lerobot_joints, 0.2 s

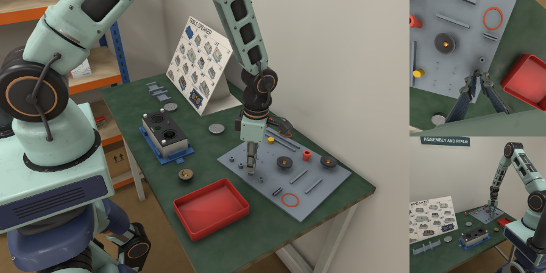R joints 4 46 -1 111 1 23 36, 479 -34 48, 0 0 -100, -65 -76 0, 11. Torso joints 416. Base. Camera 119 -537 635, 31 72 -62, 91 -42 -3
{"j1.pos": 3.7, "j2.pos": 45.8, "j3.pos": -0.7, "j4.pos": 111.2, "j5.pos": 1.1, "j6.pos": 22.9, "j7.pos": 35.6, "grip.pos": 8, "t1.pos": 415.5, "forward.pos": 0.0, "left.pos": 0.0, "turn_left.pos": 0.0}

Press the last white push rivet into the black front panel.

{"j1.pos": 2.5, "j2.pos": 41.4, "j3.pos": -0.7, "j4.pos": 113.4, "j5.pos": 1.0, "j6.pos": 25.1, "j7.pos": 35.8, "grip.pos": 0, "t1.pos": 415.7, "forward.pos": -0.1, "left.pos": 0.0, "turn_left.pos": 0.0}
